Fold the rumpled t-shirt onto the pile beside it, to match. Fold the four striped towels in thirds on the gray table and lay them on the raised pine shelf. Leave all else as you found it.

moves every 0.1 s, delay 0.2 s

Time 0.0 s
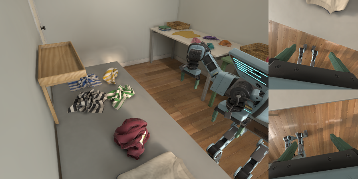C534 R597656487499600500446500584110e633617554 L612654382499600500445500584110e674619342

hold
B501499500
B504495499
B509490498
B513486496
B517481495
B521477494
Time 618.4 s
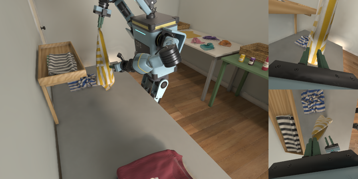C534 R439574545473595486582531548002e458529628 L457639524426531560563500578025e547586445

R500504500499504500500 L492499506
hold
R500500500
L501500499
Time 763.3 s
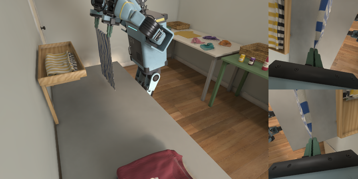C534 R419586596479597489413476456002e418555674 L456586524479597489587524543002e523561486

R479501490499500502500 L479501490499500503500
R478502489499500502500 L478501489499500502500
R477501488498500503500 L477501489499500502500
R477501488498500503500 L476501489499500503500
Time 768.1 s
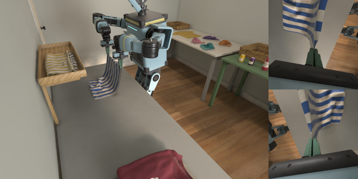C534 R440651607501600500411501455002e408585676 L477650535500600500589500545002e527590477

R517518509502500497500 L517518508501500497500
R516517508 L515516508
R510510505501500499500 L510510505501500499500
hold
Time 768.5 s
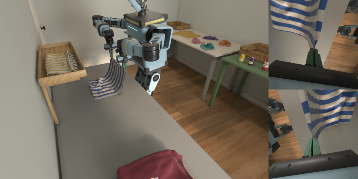C534 R447658610504600502411505455002e407590674 L484658538504600502589496545002e527595477

R500500500500500499500
hold
hold
L500500500
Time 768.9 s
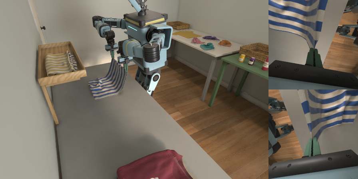C534 R448659611505600502411506455002e407591675 L485659539504600502589495545002e528595477

hold
hold
hold
hold
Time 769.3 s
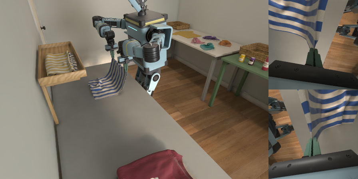C534 R448659611505600502411506455002e407591675 L485659539504600502589495545002e528595477

R508512504501500497500 L508513504501500496500
R515524508503500494500 L515524507503500493500e497510501
R516528508504500492500 L516529508504500492500
R514525506504500492500 L513526506504500492500
R511525505504500492500 L510525505504500492500
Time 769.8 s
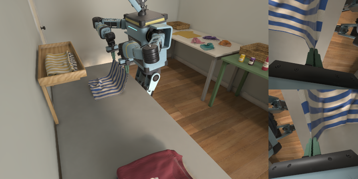C534 R452666613511599505411512455002e407597674 L489666541511599505589488545002e527599477

R507524504503500493500e501515498 L506524503504500493500
R502522502503500494500 L502523501503500494500
R499522500502500495500 L499522500502500495500
R496521498502500496500 L496521498502500496500
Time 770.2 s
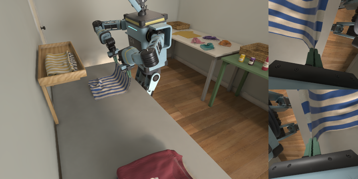C534 R456676615521597510413524456002e407604673 L492677543522597511587476544002e525605478

R494520497502500497500 L494520497502500497500
R492519496502500497500 L492518496502500497500
R491518495501500497500 L490517496501500497500
R489516494501500496500 L488516495501500496500
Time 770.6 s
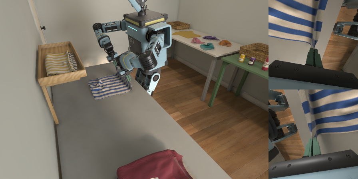C534 R454685614527595514415530457002e408609672 L490686542527595514585470543002e522610479

R485515493502500496500 L486516493502500496500
R482515491502500496500 L482515491502500496500e487504506
R480514490502500496500 L480514490502500496500
R480513490502500496500 L479512491502500496500
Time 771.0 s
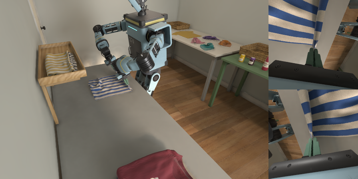C534 R448692611533593516417536458002e409614670 L485693539533593516583464542002e517613482

R482512491502500496500 L481512492502500496500
R484511492 L483511492501500497500
R486510493501500499500 L485510493501500498500
R487509493501500499500 L487509494
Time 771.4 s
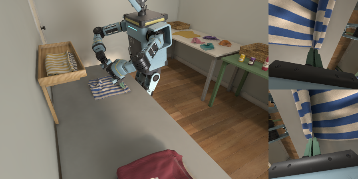C534 R440698607538591518419543459002e410617666 L477698535538590519581457541002e511616485

R488509494501500498500e502503489 L488509494501500499500
R489508495 L489508495
R490506495 L491506496500500499500
R495504498501500499500 L495504498500500499500
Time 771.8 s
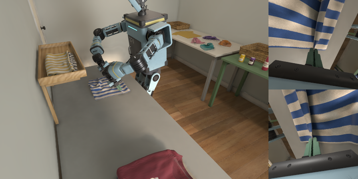C534 R434702604540589520420545460002e411619662 L471702532540589520580455540002e508618488

hold
hold
hold
hold
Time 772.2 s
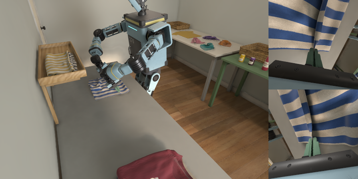C534 R432703603541589520421546460002e411620660 L469703531541589520580454540002e507619489

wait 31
R499501499500500500511 L499500499500500500511
R498501498500500500524 L498500498500500500524
R497501498 L497500498
R496500498500499501512 L496500498501500500509
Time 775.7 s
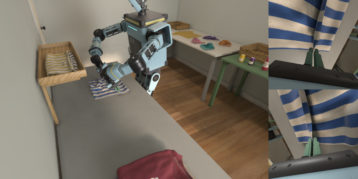C534 R432703603541589520420546460018e411620660 L469703531541589520580455540021e506619489

R494498497499499502500 L494498497500500502500
R491496495499500503504 L491496496499500503504
R487493494498501503500 L487493494498500503500
R484491493498500504503 L485491493498500503503e495491500
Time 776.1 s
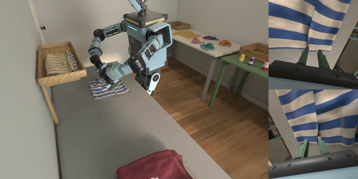C534 R429703601538590520420543459034e411619659 L466702529539590520581457540034e506618489

R480487491497500506500 L481487491497500506500e496487498
R478484489496500509503 L477484489496500509503
R474480487495500510500 L473480486495500511500
R473479486495500510500 L473479486495500510500
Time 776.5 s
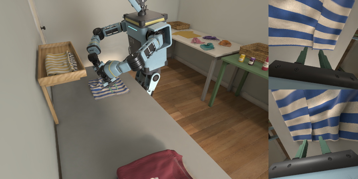C534 R421697598530594515416534458040e410615659 L458697525531594516584466542040e505614488

R482486491497500506500e498487498 L482485492497500506500
hold
R500500500 L500500500
hold
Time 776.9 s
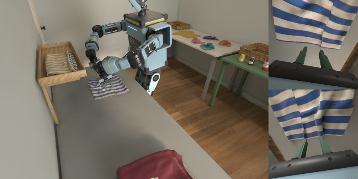C534 R414691594521597511413524456040e409610659 L450691522522597511587476543040e504610488

hold
hold
R489502495499503503500 L487503495498500503500
R478505490497506507500 L474506489497500506500
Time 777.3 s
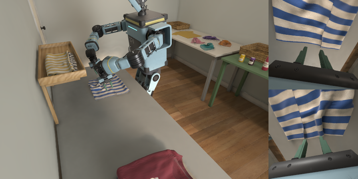C534 R414691594521597511413524456040e409610659 L451691522522597511587476543040e504610487

R473506487497508508500 L468507487497500508500
R473506488497508508500 L469506487496500508500e488501508
R474505488497508508500 L469506488496500508500e487500510
R474505488497508508500 L469506488496500508500e487502510
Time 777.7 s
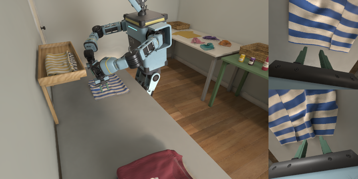C534 R404693589512599505407513465040e409611656 L439694516512599506589486544040e500611491

R473504488497507508500 L469506487496500508500
R476506489497507507500 L471506488497500507500
R484502493 L481502492
L494501498499500502500
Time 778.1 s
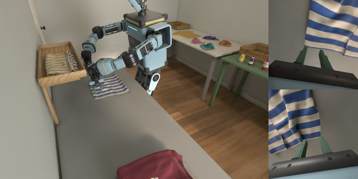C534 R392695584501600500403501475040e410612652 L426696511501600501589498545040e494613495

R500500500500500501500
hold
hold
R498508501500501500500 L498507499
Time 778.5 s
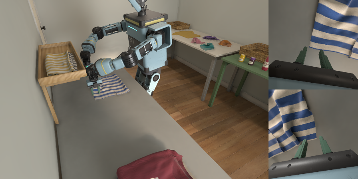C534 R391695583500600500403500476040e411612652 L424696510500600500589500545040e494613496

R497515501500502500500e503506495 L497515498
R498518501500502499500e503508493 L498518498500499499500
R497515500500502500500 L498516498
R499517501 L499517500
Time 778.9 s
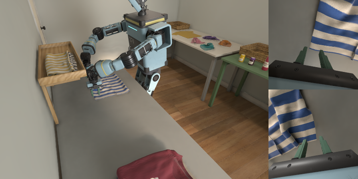C534 R390700584500600500402500478040e412614650 L423701510500600500589500545040e493616498

R500516500500501500500 L499515500
R500514500 L500514500
R501513500 L500513500
R500508500 L500508500
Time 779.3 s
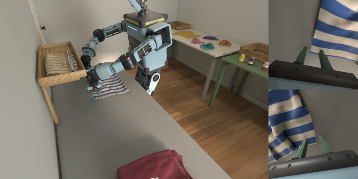C534 R390707584500600500402500480040e413619649 L423708509500600500589500545040e492620500

hold
hold
R501503500500500500494 L501503500500500500494
R501502500500500500488 L502502500500500500489
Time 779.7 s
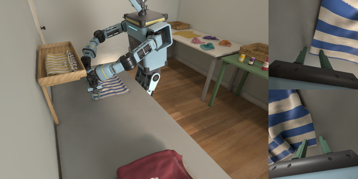C534 R390708584500600500402500480040e414620648 L423709509500600500589500545040e491621501

R501502500 L502502500
R500502501500500501492 L501502500500500500490
R501502501 L502502500500500500490
R501502501500500500495 L502502500499500501497
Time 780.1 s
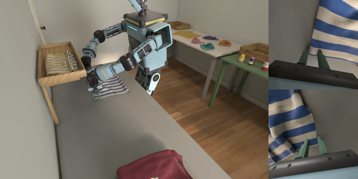C534 R391708584500600500402500480021e414620648 L424709510501600500589499545019e492621501

R502502501500500500500 L502502500
R502502501500500500494 L502502500500500500493
R502502501 L503502500
R502502501500500500497 L502502500500500500497
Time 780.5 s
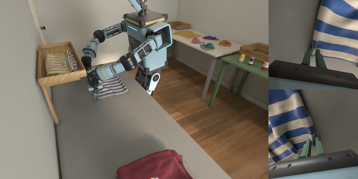C534 R392708584500600500402500480009e413620649 L424709510500600500589500545009e492621500

L502502500
R501502501500500500505 L502502500500500499505
hold
hold
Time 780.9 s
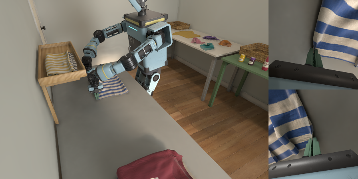C534 R392708584500600500402500480006e413619649 L425709510500600500589500545006e493621499

R501502501500500500497
L502502500500500500495
hold
hold
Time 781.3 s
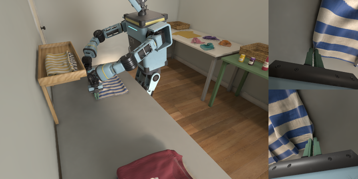C534 R392708584500600500402500480002e413619649 L425709511500600500589500545005e493621499

hold
hold
R500502501500500500490
hold
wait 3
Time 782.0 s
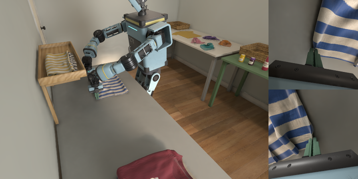C534 R392708584500600500402500480002e413619650 L425709511500600500589500545003e493621499

R495498499500496500500 L501499500
R490494497500493501500 L502495500499500500500
R490490496500491501500 L502490500499500501500e503490493
R495488498500491501500 L503487500e504488492
R500486501499491502500 L505485501499500502500e507488491
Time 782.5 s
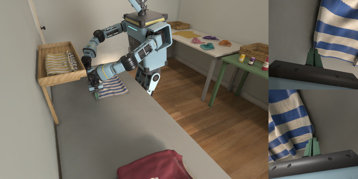C534 R390707583499600500404499473002e413618649 L425707511500600499589501545002e494619498

R504483502499491503500 L506482502499500503500
R509481504499492503500 L508479504499500503500
R512481506499493503500e493482515 L512480505499500502500
R515478507498495503500 L515477506498500503500
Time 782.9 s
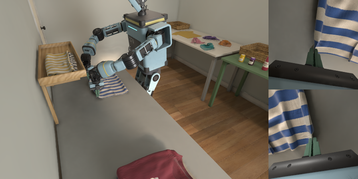C534 R390700583496600498408495460002e411613653 L427700511496600498589505545002e498613493

R518475508498498503500 L518476508498500504500
R522477511498500504500 L522477510498500504500
R524480512498500504500 L525480511498500504500
R528485514498500504500 L528485513498500504500e520489487
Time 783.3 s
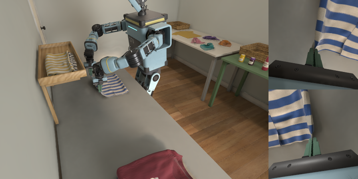C534 R397690587490599495411489456002e408605661 L434690515491599495589511545002e505607486

R531489515498500505500 L531489515498500505500e520491488
R534492516498500505500e499491513 L534493516498500505500
R535496517498500505500e500495510 L536496516497500505500
R535501516497500505500e500501508 L535502516497500505500
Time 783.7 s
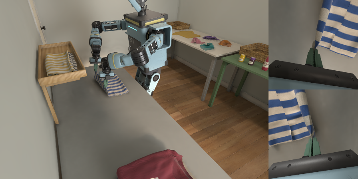C534 R409684593483598492412481456002e407601668 L447684521483598492588519544002e514604481

R535509517498500504500 L535509516498500504500
R532514516498500504500 L533515515498500504500
R530517515497500505500 L530517515498500505500
R529519513497500506500 L528519514497500506500
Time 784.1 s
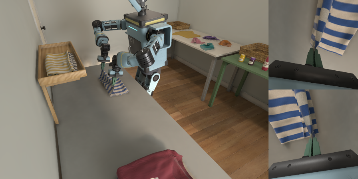C534 R424685600476596488414473457002e407604670 L462685528476596488586527544002e521607479

R526519512497500506500 L525519512497500506500
R522519510497500506500 L522520510497500506500
R519518509497500506500 L519519509497500506500
R517516508497500505500e505519492 L517516508498500505500
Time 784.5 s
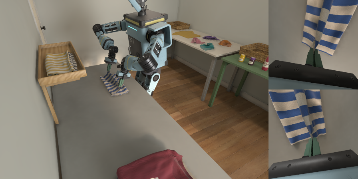C534 R436694606468593484416464459002e409614669 L473693534468593484583536542002e525616480

R515514507498500504500 L515514507498500504500
R512512505499500503500 L512512505498500504500
R510510504499500503500 L509511505498500503500
R505506503 L505506503499500502500
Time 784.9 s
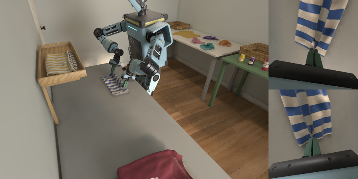C534 R443700609461590481419457460002e411622665 L480700537462590480581543541002e527624482

R502502501
hold
hold
hold
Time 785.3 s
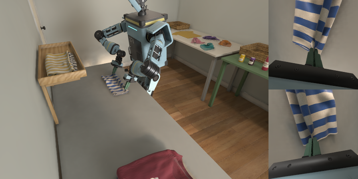C534 R445702610459589480420455460002e412624665 L482702538460589479579546540002e527626482

hold
hold
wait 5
R498491499500499499500 L494493497501500499500e496489497
R495481497501499497500 L488485494502500497500e495482495
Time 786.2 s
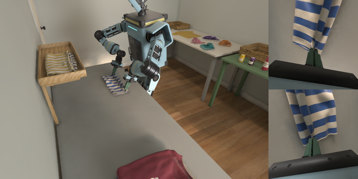C534 R445702610459589480420455460002e412624665 L482702538460589479580545540002e527625482

R493475496501500497500 L486480493502501496500e496479494
R493474496502500497500 L488479493502501496500
R493472496502500497500 L488476494501500497500
R492470496501500497500 L489474495501500497500
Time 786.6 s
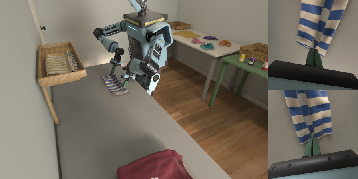C534 R443694609463591481419458459002e409616667 L477696536463591482582541541002e526617480

R491468496501500497500 L491472496502500496500
R490465496502500497500e496468507 L492469496502500496500
R490462496502500497500e497465507 L493465496501500497500
R490459495502500497500 L494462497501500497500
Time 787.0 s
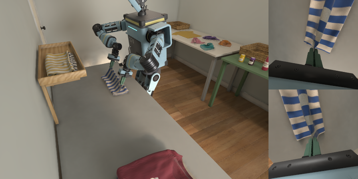C534 R439681607467593483417463458002e407604670 L473684534468594484584535542002e526609478

R489458495502500497500 L495461497501500497500
R488457494502500497500 L494460497501500497500
R488459494502500497500 L493461496501500497500e501474499
R487461494502500497500 L492462496501500497500
